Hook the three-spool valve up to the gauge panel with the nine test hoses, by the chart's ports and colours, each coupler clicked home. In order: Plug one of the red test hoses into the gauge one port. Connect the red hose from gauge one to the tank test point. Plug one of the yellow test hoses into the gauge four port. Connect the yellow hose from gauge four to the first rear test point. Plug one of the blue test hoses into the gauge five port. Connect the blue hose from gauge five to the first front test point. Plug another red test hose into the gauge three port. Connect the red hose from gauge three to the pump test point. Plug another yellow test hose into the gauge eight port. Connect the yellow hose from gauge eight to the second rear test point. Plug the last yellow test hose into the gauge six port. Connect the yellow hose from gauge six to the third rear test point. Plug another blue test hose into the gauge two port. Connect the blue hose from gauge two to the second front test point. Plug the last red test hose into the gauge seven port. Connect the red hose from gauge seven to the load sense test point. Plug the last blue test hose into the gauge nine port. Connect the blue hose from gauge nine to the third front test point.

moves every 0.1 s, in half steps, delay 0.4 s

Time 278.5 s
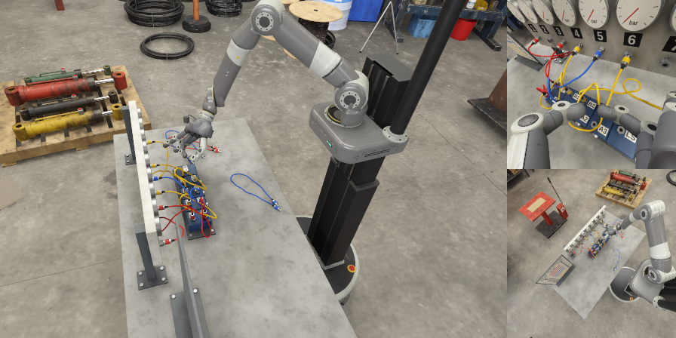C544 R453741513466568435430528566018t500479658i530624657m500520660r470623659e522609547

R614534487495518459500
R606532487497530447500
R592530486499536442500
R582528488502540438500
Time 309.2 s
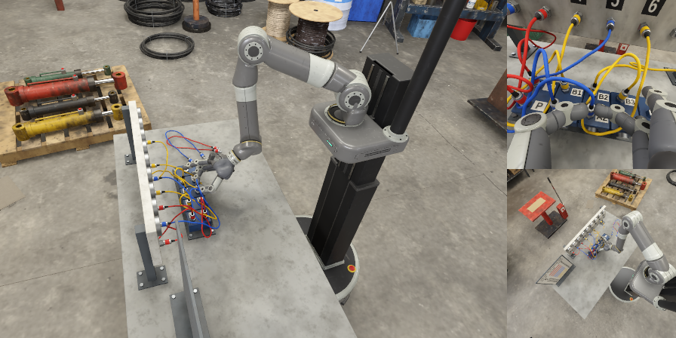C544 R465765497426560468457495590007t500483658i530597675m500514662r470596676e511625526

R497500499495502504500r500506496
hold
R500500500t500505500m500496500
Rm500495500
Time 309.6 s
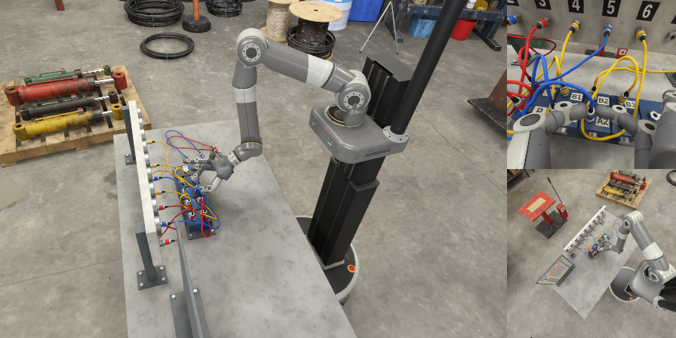C544 R463764497422552466459499591012t500482658i530622659m500517660r470619661e509630531

hold
Rt500504500m500495500
Rt500499500m500498500
Rt500505497i500499501m500491495r500497503
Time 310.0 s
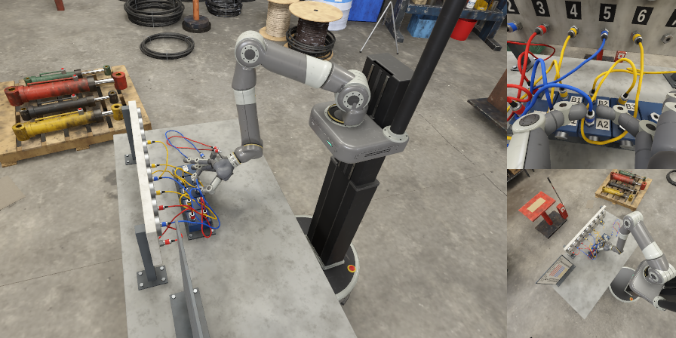C544 R463764496421550466460500592013t500481658i530624658m500517660r470625657e509632533

Rt500509494i500495504m500485491r500493506
Rt500512493i500491508m500483489r500493506
Ri500491507m500483490r500492506
R500504500t500511494i500492506r500492506e499506494
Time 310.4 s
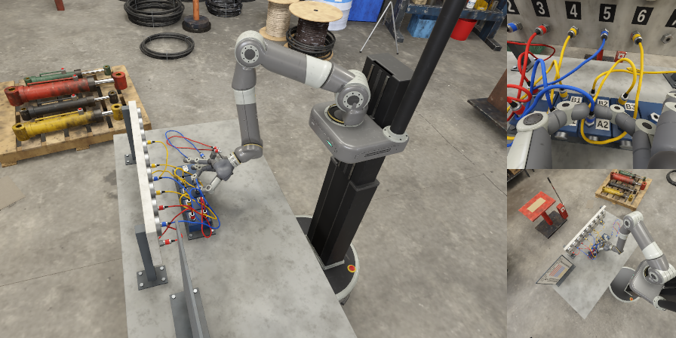C544 R463764496421550466460500592005t500485659i530624658m500513661r470625657e509632533

R500510500t500512493i500492506m500482489r500492506e498510494
R501514502i500492505m500480488r500492505e497514497
R501518502500500500500t500514492i500492505m500478486r500492505
R502520504t500516491i500495503m500475484r500492505
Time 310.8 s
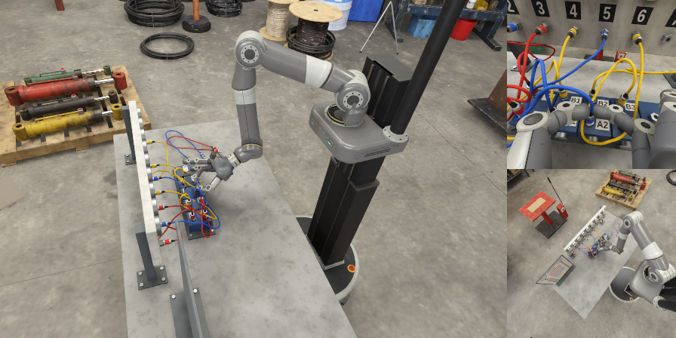C544 R462764496421550466460500592002t500486657i530617664m500511659r470618663e509632533

R502522504t500517489i500494503m500473481r500492505
R499518503r500493504
R502518504t500517490i500495502
Ri500495502m500473482
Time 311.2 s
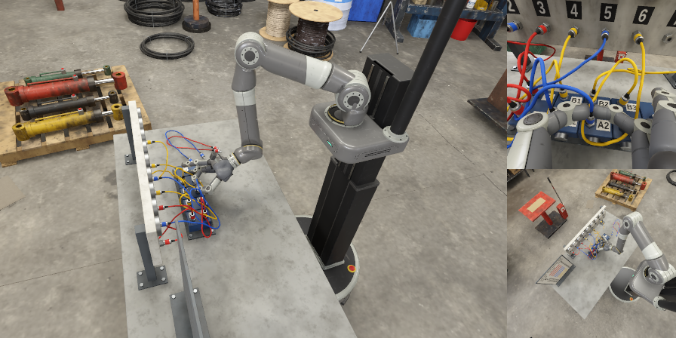C544 R462765496420549465460500592001t500486656i530607671m500510659r470608670e508633532

Ri500495502r500498501
Ri500495502r500498501
hold
hold
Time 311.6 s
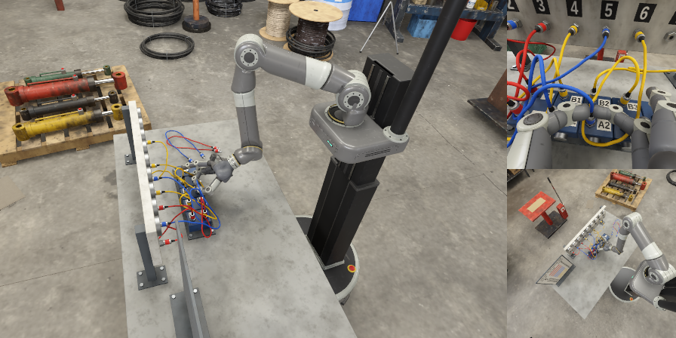C544 R462766496420549465460500592000t500487656i530599674m500510658r470599675e508634532

R502512504
R502506506
R502500506
R502496506
R502496504
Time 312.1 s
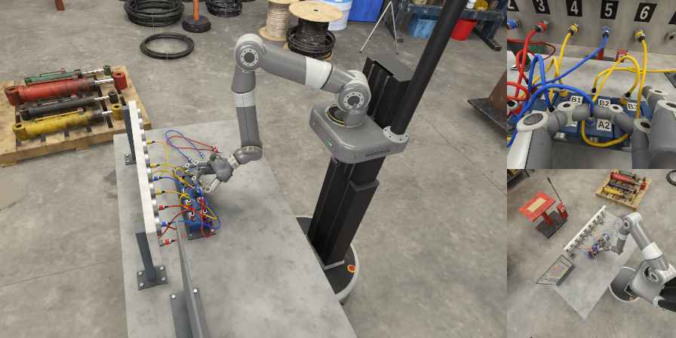C544 R462766496420549465460500592000t500487656i530595676m500510658r470598675e508634532

hold
hold
R501496502t500516490i500503499m500476483r500501499
Rt500507496i500513493m500488492r500512493
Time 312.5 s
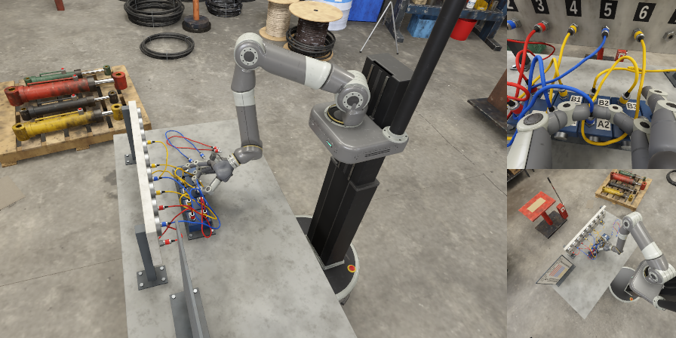C544 R462765496421550465460500592000t500487657i530595676m500510659r470598675e509633532

Rt500496500i500521488m500503499r500521487
Rt500492501i500526483m500509501r500522485
Rt500491501m500510501
Rt500492501i500511491m500509501r500506494
Rt500497500m500503500r500503497
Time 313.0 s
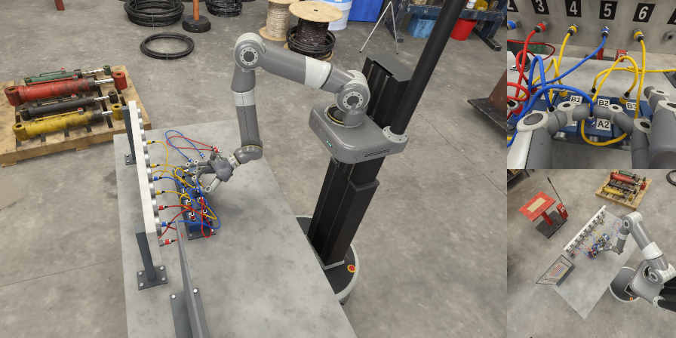C544 R462765496420550465460500592001t500486657i530601673m500510659r470603672e508633532

hold
R511490504t500501500m500499500
R524470511
R532452512495500489500r500506495e525438522
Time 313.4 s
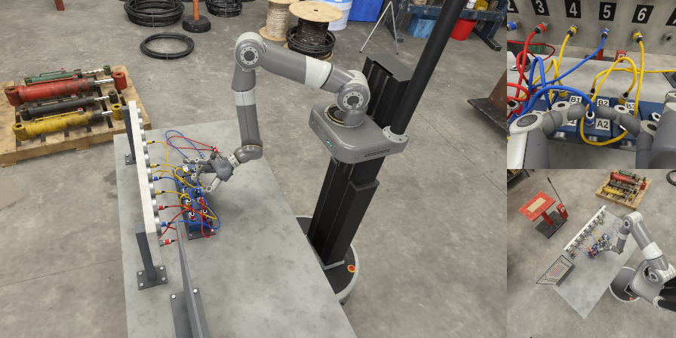C544 R462765496420550465460500592019t500478658i530624658m500520660r470617663e509633533

R527442508485498471500e545400537
R521438504480498459500e561384535
R516438502481498456500r500505496
R514438496483498455500r500505496
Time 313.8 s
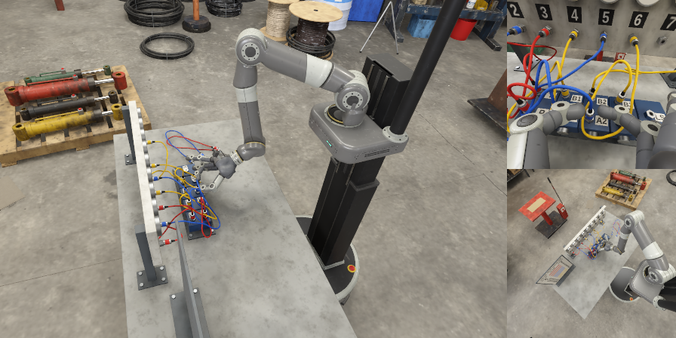C544 R466761498421550465460501592019t500478658i530625657m500520660r470616665e510630534

R509450511489498465500r500505496
R505468541495500483500r500504496
R503490573499506492500
R504508601499516494500e517496545
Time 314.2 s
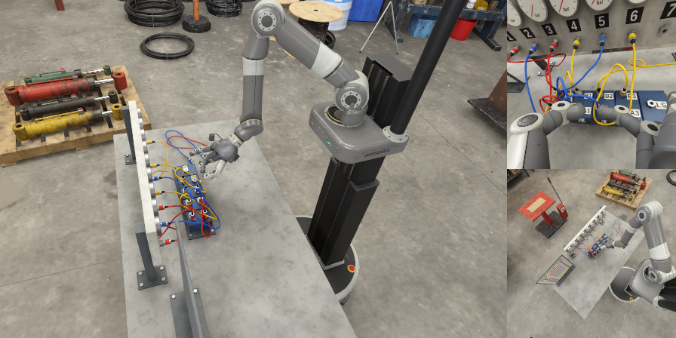C544 R471747498438565457464525590018t500478658i530625656m500519660r470620662e521607540

R507516606504524489500
R506516593511524484500
R503512573516518482500
R501508556519514483500
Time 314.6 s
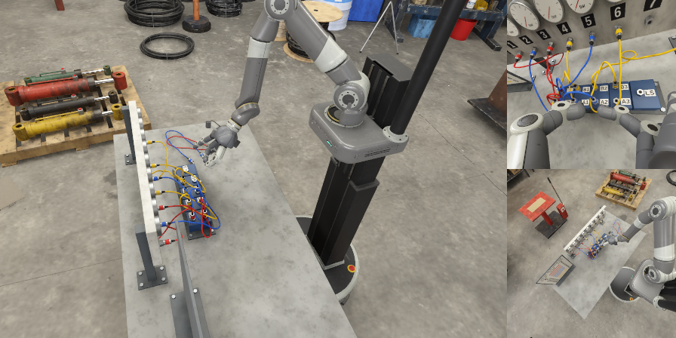C544 R472742509445571457471532590018t500478658i530625656m500519660r470624658e531597549

R500504546519510483500
R500504539519506483500
R501504537520502485500
R500506535520500485500
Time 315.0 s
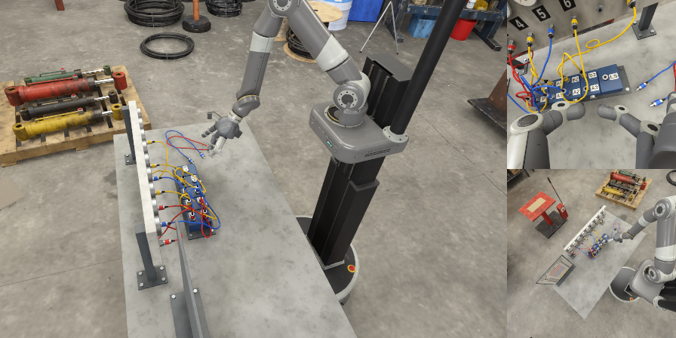C544 R474746529447580471489527596018t500478658i530625656m500519660r470624657e535595552

R498506536520498485500
R499506538520494485500
R499504538520492487500
R501506537520490487500
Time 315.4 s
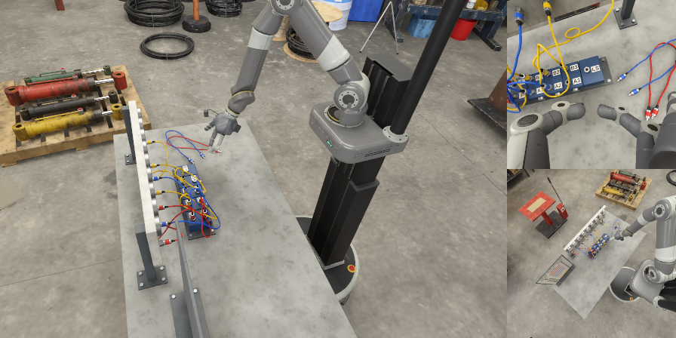C544 R474747538456589485495514599018t500478658i530625656m500519660r470624657e536592548

R502506534520486485500
R499506538518482486500
R500506539516480487500
R502506539515478485500e500516541
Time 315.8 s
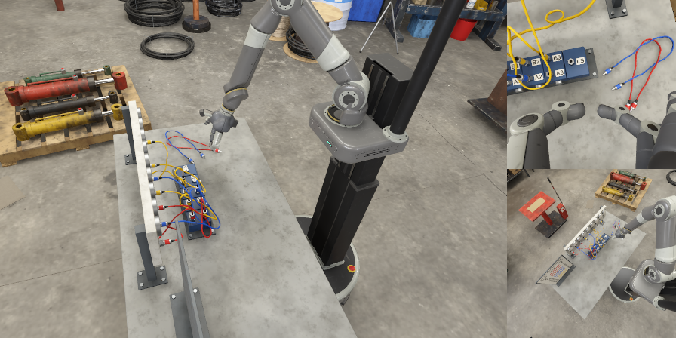C544 R474748546466594496491501600018t500478658i530625656m500519660r470624657e536592547

R501506537517474484500e500518539
R501506537515472485500e497518534
R501506537513468485500e498518529
R501506537513464485500e497520528
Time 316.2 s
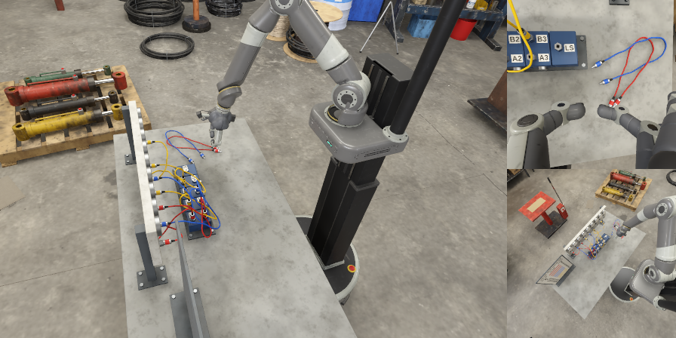C544 R475750555477597505476489597018t500478658i530625656m500519660r470624657e536594553

R502508539513462484500
R500506539512460482500
R500506539512456482500
R501506537510452483500
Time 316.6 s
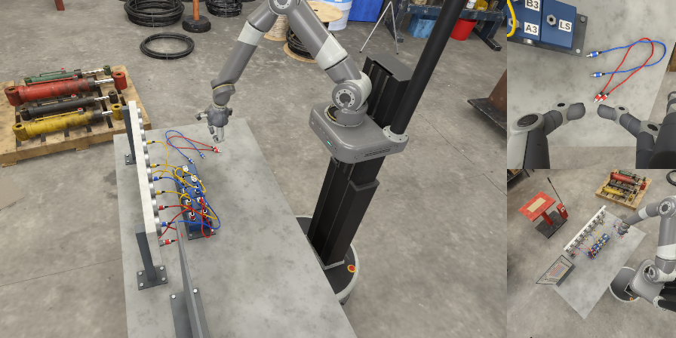C544 R475751563486598511453483586018t500478658i530625656m500519660r470624657e536598561

R503508536507448482500
R502506539507446482500
R500506530506458484500
R501502513503480492500
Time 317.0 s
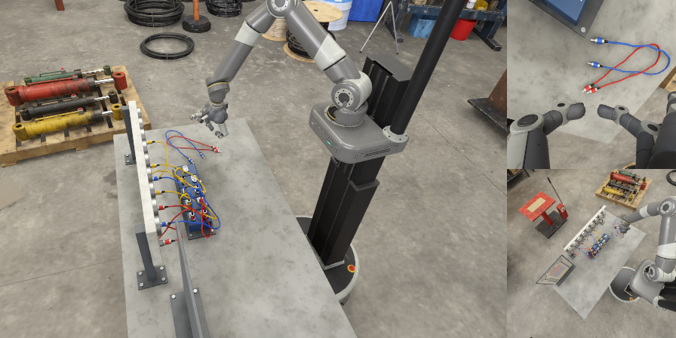C544 R475753572495598517425485565018t500478658i530625656m500519660r470624657e535602567

R501500502
hold
hold
R500504515503472492500e502510514
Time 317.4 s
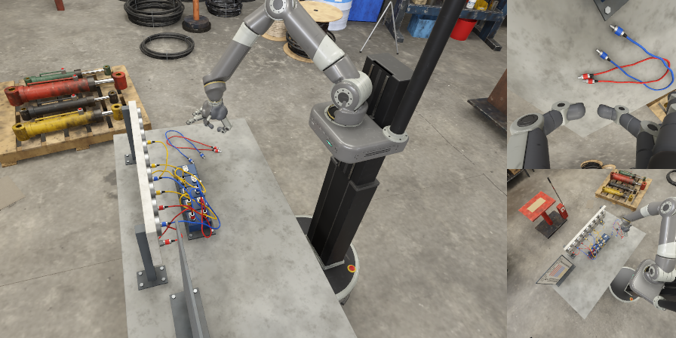C544 R476754579500598520407493535018t500478658i530625656m500519660r470624657e534606571

R501506532504444483500
R502506540502434480500
R500506539501432478500
R501508537502428475500
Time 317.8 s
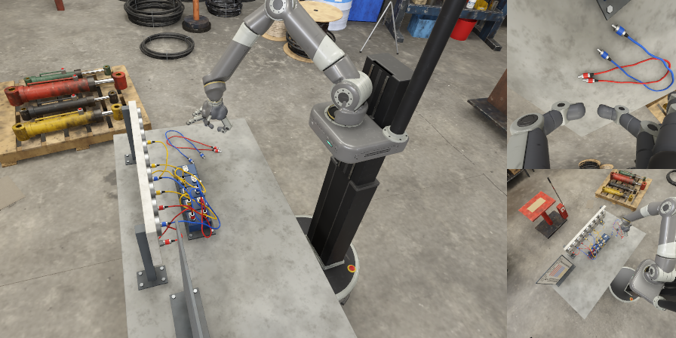C544 R476754580500598521405494532018t500478658i530625656m500519660r470624657e534607571

R501506537502424475500
R502508540500422476500e505518522
R502508545499420477500e507520525
R503510553498418475500e506520524
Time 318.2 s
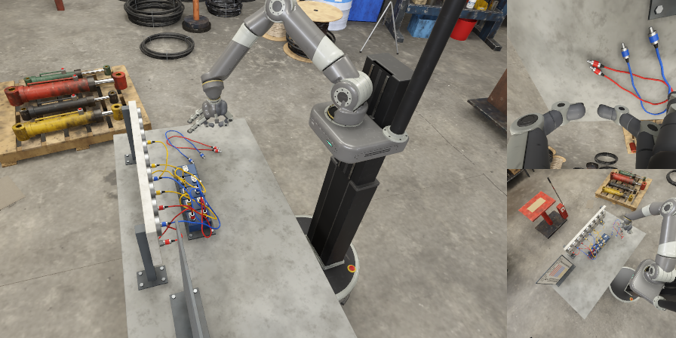C544 R476756588505597523402510481018t500478658i530625656m500519660r470624657e535611576

R504516559500424474500e504526524
R503526562500444480500
R503536557499466487500
R501536537499484494500
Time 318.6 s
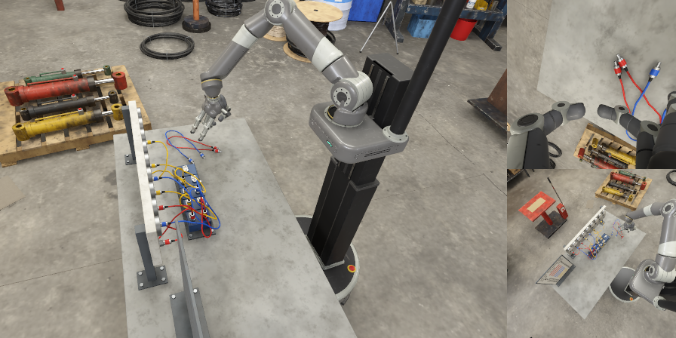C544 R477757598508596527434525429018t500478658i530625656m500519660r470624657e535615580

R501534513
R500540500
R499546498
R500538500501500502500
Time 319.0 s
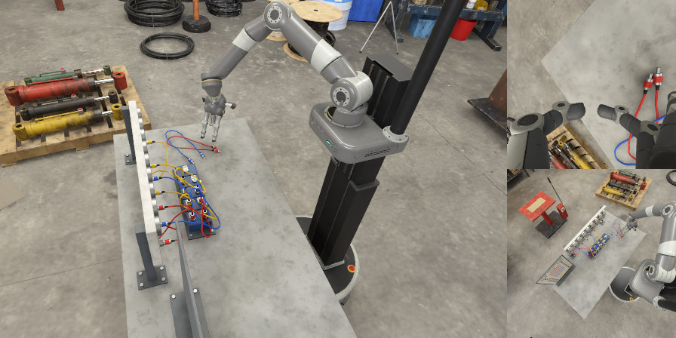C544 R478764611510595529469531410018t500478658i530625656m500519660r470624657e536622586

R500526500
R499518498
R501514497
R500514500
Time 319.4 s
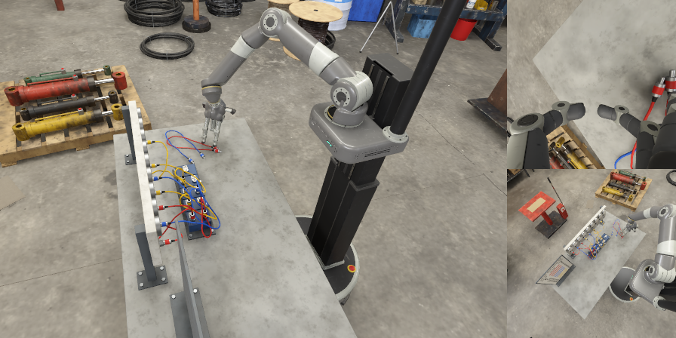C544 R477773611510595529470531410018t500478658i530625656m500519660r470624657e533629587

R501514502i500499501
R502514506i500498502
R504512509i500497503
R506508513i500496504
